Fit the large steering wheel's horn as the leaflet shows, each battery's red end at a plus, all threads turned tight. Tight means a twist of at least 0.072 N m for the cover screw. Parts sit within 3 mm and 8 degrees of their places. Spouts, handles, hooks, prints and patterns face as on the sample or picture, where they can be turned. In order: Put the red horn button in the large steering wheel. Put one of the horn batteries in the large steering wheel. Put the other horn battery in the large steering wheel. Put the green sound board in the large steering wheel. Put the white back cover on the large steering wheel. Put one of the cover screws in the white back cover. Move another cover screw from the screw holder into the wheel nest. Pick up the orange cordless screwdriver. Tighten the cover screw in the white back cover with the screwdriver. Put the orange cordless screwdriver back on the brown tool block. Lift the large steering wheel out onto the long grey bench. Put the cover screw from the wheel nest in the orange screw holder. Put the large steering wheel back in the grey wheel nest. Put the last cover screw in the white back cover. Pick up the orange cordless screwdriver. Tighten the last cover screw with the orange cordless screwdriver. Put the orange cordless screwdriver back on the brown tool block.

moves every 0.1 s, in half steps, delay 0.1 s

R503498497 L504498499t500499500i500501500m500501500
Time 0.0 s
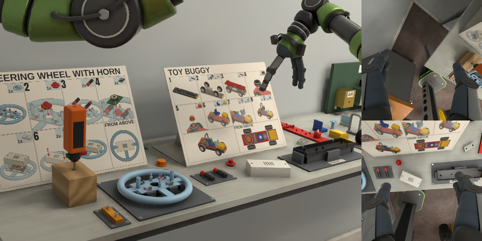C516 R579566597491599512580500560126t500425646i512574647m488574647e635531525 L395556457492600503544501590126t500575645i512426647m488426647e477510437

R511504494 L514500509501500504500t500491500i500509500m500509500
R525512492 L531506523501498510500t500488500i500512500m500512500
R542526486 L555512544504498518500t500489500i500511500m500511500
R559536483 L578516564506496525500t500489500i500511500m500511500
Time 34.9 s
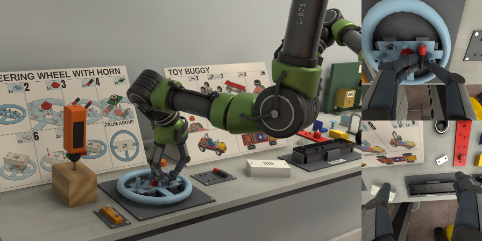C516 R601578629491599512580500560126t500425646i512574647m488574647e649540553 L501616532500600500586500551013t500515645i512485646m488487646e557553474

Lm500498500
hold
hold
hold
L501488499500496500500m500497501
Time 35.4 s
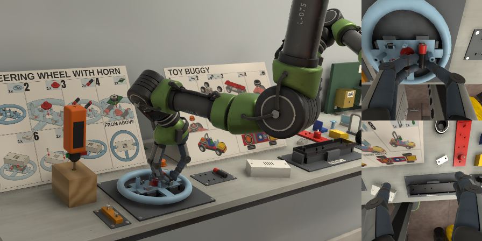C516 R601578629491599512580500560126t500425646i512574647m488574647e649540553 L501616532500600500586500551012t500516645i512485646m488487645e557553474

L501478499500492500500
L503468503501490501500
L504466507501490501500t500503500i500497500m500497500
L507472516t500504500i500496500
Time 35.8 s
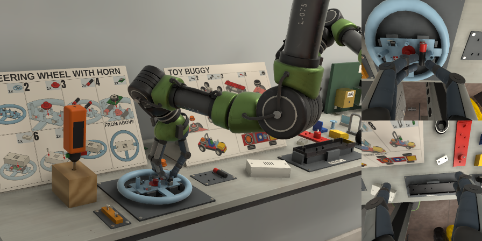C516 R601578629491599512580500560126t500425646i512574647m488574647e649540553 L502613532500600500584500554014t500516645i512486646m488484646e558553474

L510482521500496500500
L510494524m500498500
L510504521
L507514516t500501501
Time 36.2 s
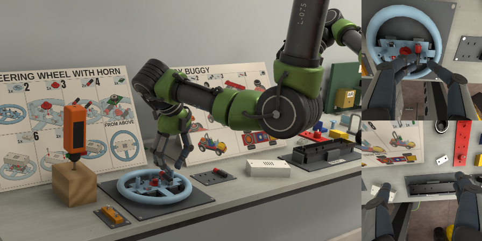C516 R601578629491599512580500560126t500425646i512574647m488574647e649540553 L503610536500600500583500556021t500519645i512482646m488482646e558553474

L506518508i500499500
L503522503
L503524497
L503524497i500499501
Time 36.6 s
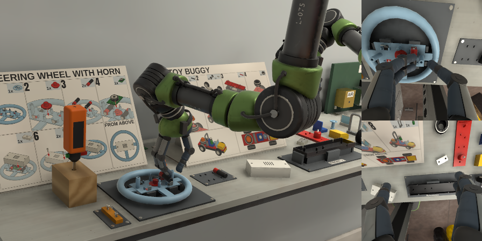C516 R601578629491599512580500560126t500425646i512574647m488574647e649540553 L504613537500600500583500556021t500520646i512482646m488482646e557553474

L501526496m500499501
L501524496i500497502m500497502
L501520496i500496502
L501516496i500493503m500493504
